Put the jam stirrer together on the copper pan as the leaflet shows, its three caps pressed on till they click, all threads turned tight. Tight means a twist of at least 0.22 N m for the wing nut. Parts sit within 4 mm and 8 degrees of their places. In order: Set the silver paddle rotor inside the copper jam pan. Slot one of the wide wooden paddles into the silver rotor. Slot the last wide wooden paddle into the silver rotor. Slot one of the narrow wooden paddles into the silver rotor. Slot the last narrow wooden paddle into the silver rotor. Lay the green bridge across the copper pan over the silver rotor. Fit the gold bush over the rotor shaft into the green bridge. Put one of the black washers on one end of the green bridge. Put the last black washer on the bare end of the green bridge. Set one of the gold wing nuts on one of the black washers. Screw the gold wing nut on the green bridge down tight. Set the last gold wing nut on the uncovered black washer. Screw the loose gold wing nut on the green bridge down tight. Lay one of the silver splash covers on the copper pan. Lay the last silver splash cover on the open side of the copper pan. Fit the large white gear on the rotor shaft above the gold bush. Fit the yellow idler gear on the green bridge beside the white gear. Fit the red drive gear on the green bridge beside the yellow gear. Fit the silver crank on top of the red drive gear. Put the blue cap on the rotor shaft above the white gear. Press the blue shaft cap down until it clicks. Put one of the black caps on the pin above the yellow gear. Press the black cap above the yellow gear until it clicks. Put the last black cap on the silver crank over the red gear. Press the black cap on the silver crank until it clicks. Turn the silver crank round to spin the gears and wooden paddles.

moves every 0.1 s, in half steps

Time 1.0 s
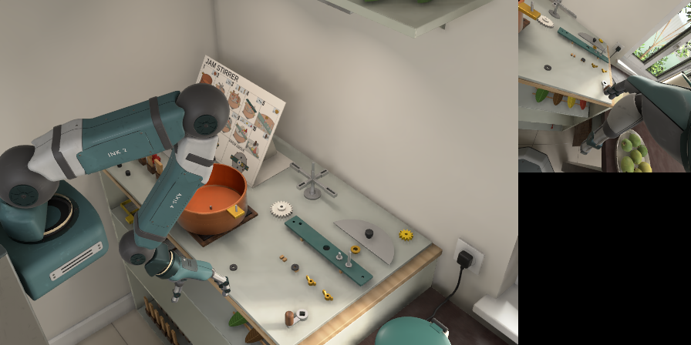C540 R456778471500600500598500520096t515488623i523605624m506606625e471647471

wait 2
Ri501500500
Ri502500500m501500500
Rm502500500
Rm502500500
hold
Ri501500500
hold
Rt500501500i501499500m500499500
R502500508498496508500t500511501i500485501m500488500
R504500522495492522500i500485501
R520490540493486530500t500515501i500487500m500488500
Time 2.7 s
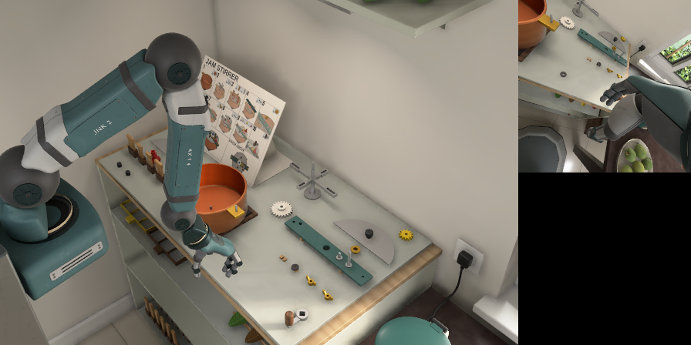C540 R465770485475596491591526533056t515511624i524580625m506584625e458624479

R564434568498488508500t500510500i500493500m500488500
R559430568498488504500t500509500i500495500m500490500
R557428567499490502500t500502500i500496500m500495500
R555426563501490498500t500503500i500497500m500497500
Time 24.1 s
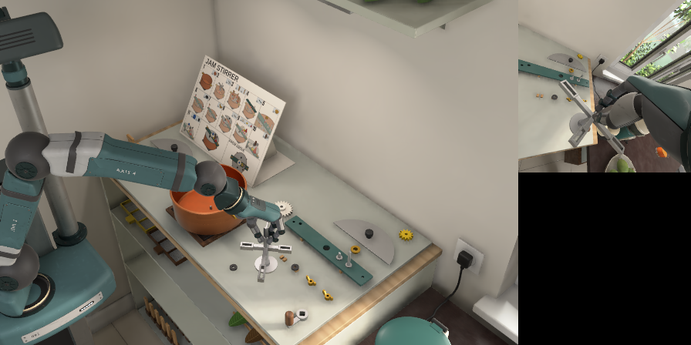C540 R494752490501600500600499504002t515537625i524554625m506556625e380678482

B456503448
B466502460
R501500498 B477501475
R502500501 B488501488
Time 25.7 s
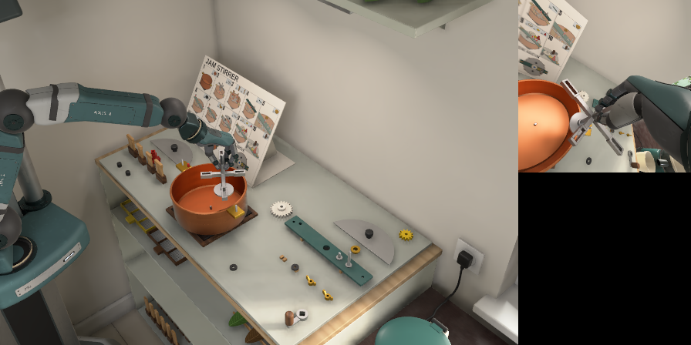C540 R465752565500600500594500533002t515538624i524554625m506556626e358678523

B486500546
R502500496 B491500530
B496500513
R502500496
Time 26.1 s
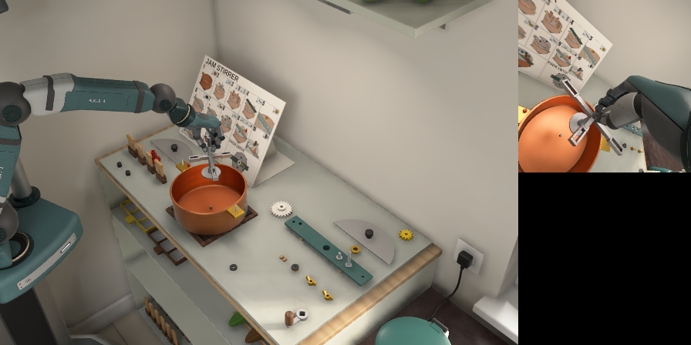C540 R457752582501600500591500542002t515538624i524554625m506556626e354678530

hold
hold
hold
hold
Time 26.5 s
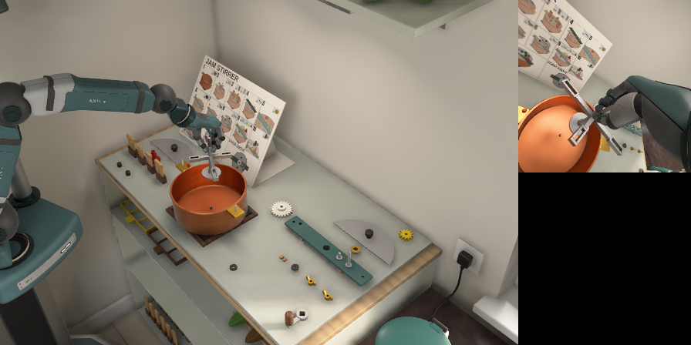C540 R457752581500600500591500542002t515538624i524554625m506556626e355678530

hold
hold
hold
R498540499
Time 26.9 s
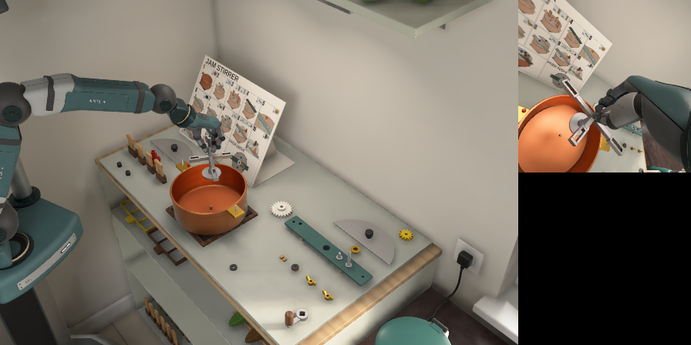C540 R457752581500600500591500542002t515538624i524554625m506556626e355678529

R497582501
R499606502
R499598502
R497562501
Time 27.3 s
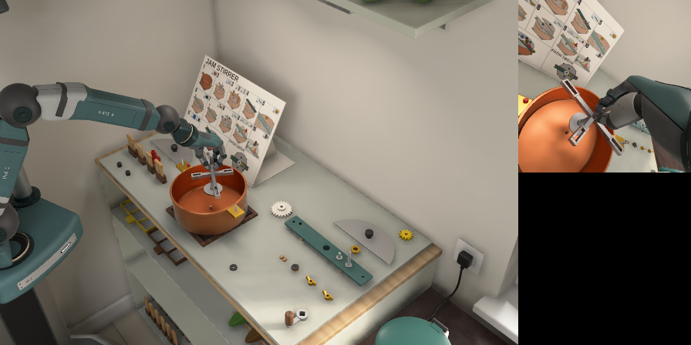C540 R457770581500600500591500542002t515538624i524554625m506556626e360680532

R498522499
R498500499
hold
hold
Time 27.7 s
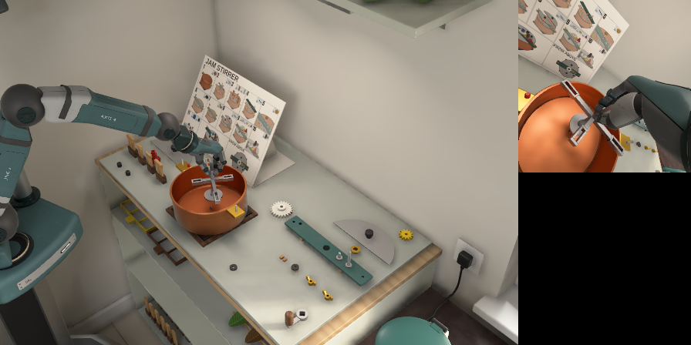C540 R457773581500600500591500542002t515538624i524554625m506556626e361681532

Rt499510497i499497499m500492496
R492504498501500498500
R479516493501498494500
R473530490502498492500
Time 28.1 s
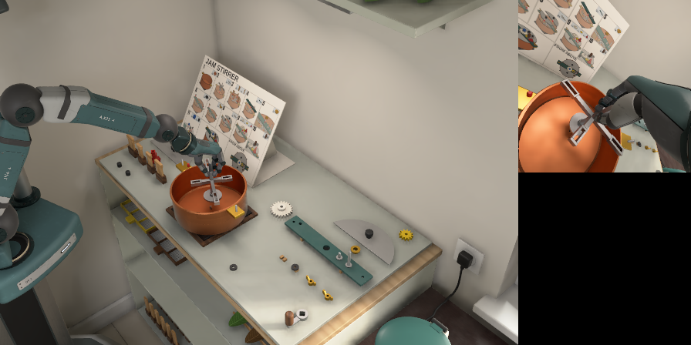C540 R455775581502600501591498542002t515538624i524554625m506556625e359680532

R481540492
R493538496501500498500
R500528500
R500516500
